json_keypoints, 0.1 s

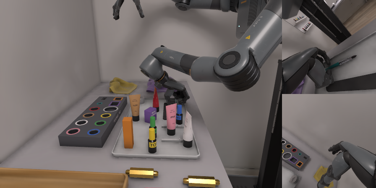R 603 -69 1176, 0 0 -100, 100 0 0, 96, tips 17 -13 122, 29 106 123, 6 107 125, -18 107 121. L 390 5 788, -4 -21 -98, 94 33 -11, 6, tips 18 -31 107, 25 -62 109, 6 -44 75, -13 -40 67. Camera 428 842 1108, 14 -94 -31, -99 -13 -4
{"right": {"points": [602.8, -69.5, 1295.8, 544.7, -69.5, 1175.8, 660.7, -69.4, 1175.7], "thumb": [16.8, -12.7, 121.9], "index": [29.1, 105.9, 123.5], "middle": [5.6, 107.0, 124.6], "ring": [-18.0, 106.8, 121.1]}, "left": {"points": [394.6, 30.9, 904.7, 402.3, 9.3, 786.1, 377.8, 0.8, 789.0], "thumb": [17.7, -30.6, 107.1], "index": [25.3, -62.3, 108.8], "middle": [5.6, -44.1, 75.0], "ring": [-13.1, -40.4, 66.9]}}

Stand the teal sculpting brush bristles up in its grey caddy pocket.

{"right": {"points": [602.6, -69.2, 1295.8, 544.6, -69.2, 1175.9, 660.6, -69.2, 1175.8]}, "left": {"points": [392.1, 40.8, 904.6, 401.7, 19.2, 786.2, 377.4, 10.8, 788.6], "thumb": [17.8, -30.5, 107.1], "index": [25.6, -62.4, 108.9], "middle": [5.6, -44.1, 75.2], "ring": [-13.3, -40.3, 67.0]}}
